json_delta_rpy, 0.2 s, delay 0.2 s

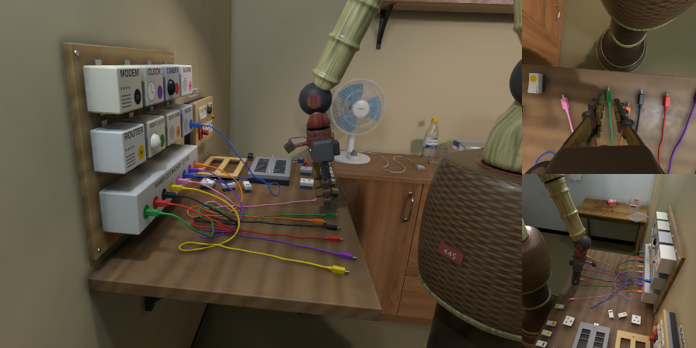R 343 -288 50, -19 7 -98, 37 93 0, 18. Base. Camera 859 451 405, -38 -87 -31, -92 38 4

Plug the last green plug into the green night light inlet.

{"arm": {"position": {"x": 0.2, "y": 0.4, "z": -9.7}, "rotation": {"roll": 0.2, "pitch": -0.3, "yaw": 0.0}}}
